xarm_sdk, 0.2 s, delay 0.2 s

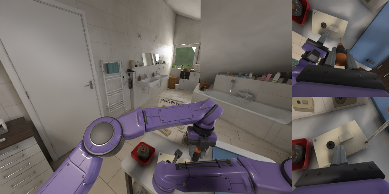R 486 -40 56, 65 -21 -73, -32 -95 -1, 0. L 475 -121 208, 0 -1 -100, 4 -100 1, 29. Base. Camera 136 21 590, 90 21 -37, 23 -97 0
right.set_servo_cartesian([486.1, -40.1, 55.8, -179.3, -43.0, -19.1])
right.set_gripper_position(0)
left.set_servo_cartesian([474.7, -121.0, 207.7, 179.7, 0.2, 2.6])
left.set_gripper_position(261)
base.move(0.0, 0.0, 0.0)

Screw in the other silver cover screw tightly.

right.set_servo_cartesian([487.9, -41.8, 44.9, -179.9, -41.9, -18.7])
left.set_servo_cartesian([478.8, -121.8, 202.5, 179.8, 0.2, -62.2])
left.set_gripper_position(0)
base.move(0.2, 0.0, 0.0)
